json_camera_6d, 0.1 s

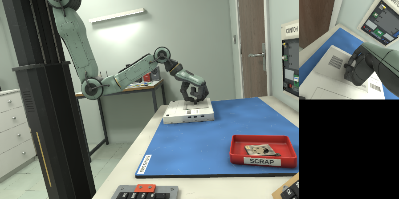R 212 14 978, 15 95 29, 95 -5 -31, 2, tips 22 40 129, 25 67 131, 8 54 76, -14 52 67. Base. Camera 273, -14 -97 -19
{"arm": {"position": [0.212, 0.014, 0.978], "rotation": [0.278, -0.318, 0.907, 0.949, -0.054, -0.310], "gripper": 0.002, "thumb": [0.022, 0.040, 0.129], "index": [0.025, 0.067, 0.131], "middle": [0.008, 0.054, 0.076], "ring": [-0.014, 0.052, 0.067]}, "base": [0.000, 0.000, 0.000]}

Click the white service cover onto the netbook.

{"arm": {"position": [0.212, 0.016, 0.979], "rotation": [0.278, -0.318, 0.907, 0.949, -0.053, -0.310], "gripper": 0.000, "thumb": [0.023, 0.050, 0.125], "index": [0.026, 0.058, 0.126], "middle": [0.008, 0.054, 0.076], "ring": [-0.014, 0.052, 0.067]}, "base": [0.000, 0.000, 0.000]}
